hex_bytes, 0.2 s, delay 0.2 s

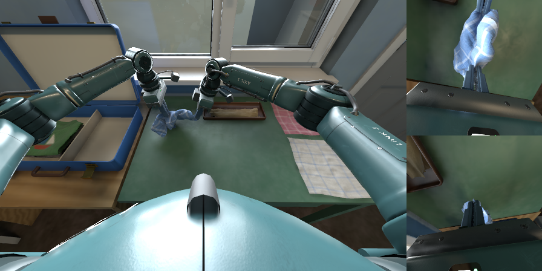R -24 412 459, -33 94 0, 0 0 -100, 2. L -153 389 452, 17 98 4, -3 4 -100, 5. Base. Head 0 50. Camera 1265, 0 76 65, 100 0 0

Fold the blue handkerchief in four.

82985F6A680286A805FFF84C83871D7CF7DD7E3F0A800800800800800
